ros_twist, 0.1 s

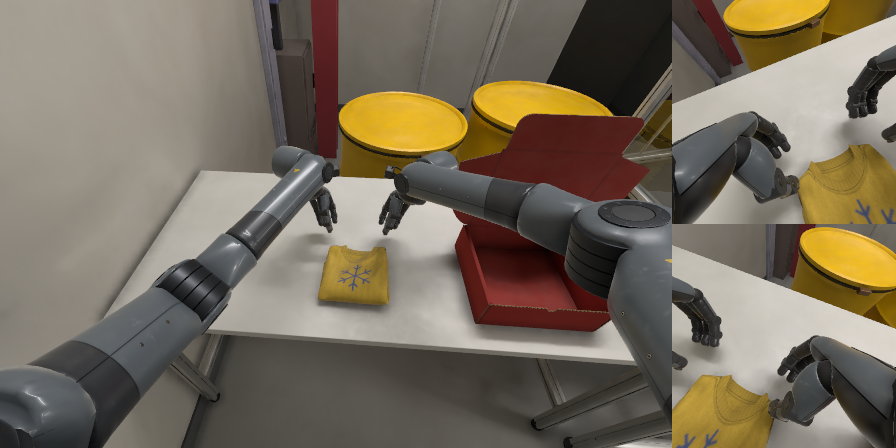R 699 -58 92, -37 32 -87, 92 2 -39, 36, tips 17 20 124, 26 73 124, 6 73 125, -15 73 121. L 692 93 87, -37 -34 -87, -92 -3 40, 36, tips 17 -21 123, 26 -73 124, 6 -73 124, -15 -74 121. Base. Head 7 46. Camera 131 9 668, 69 8 -72, 12 -99 0

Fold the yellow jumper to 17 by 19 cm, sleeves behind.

right_twist: {linear: {x: 0.011, y: -0.017, z: 0.061}, angular: {x: -0.01, y: -0.31, z: 0.01}}
right_gripper: {position: 0.038}
right_thumb: {thumb_x: -0.001, thumb_y: -0.013, thumb_z: 0.000}
right_index: {index_x: 0.000, index_y: 0.000, index_z: 0.000}
right_middle: {middle_x: 0.000, middle_y: 0.010, middle_z: 0.000}
right_ring: {ring_x: -0.001, ring_y: 0.010, ring_z: 0.000}
left_twist: {linear: {x: 0.012, y: 0.018, z: 0.064}, angular: {x: 0.04, y: -0.31, z: -0.05}}
left_gripper: {position: 0.038}
left_thumb: {thumb_x: 0.000, thumb_y: 0.000, thumb_z: 0.000}
left_index: {index_x: 0.001, index_y: -0.010, index_z: 0.000}
left_middle: {middle_x: 0.000, middle_y: -0.011, middle_z: -0.001}
left_ring: {ring_x: 0.000, ring_y: 0.000, ring_z: 0.000}
cmd_vel: {linear: {x: 0.000, y: 0.000}, angular: {z: 0.00}}
head: {pan: 0.00, tilt: 0.00}
